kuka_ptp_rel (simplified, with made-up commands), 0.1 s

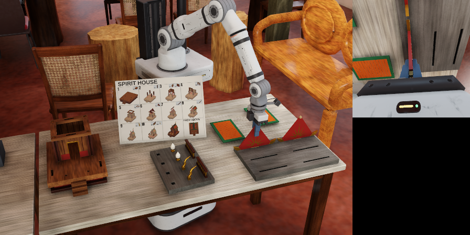R joints -9 53 93 0 34 -66, 635 86 100, 1 0 -100, 96 -27 1, 8. Torso joints 608. Base. Camera 1730 -994 1105, -73 44 -52, 53 85 -2

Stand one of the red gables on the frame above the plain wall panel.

PTP_REL {A1 0.10, A2 -1.46, A3 0.69, A4 0.00, A5 0.73, A6 -0.10}
GRIP(0.0)
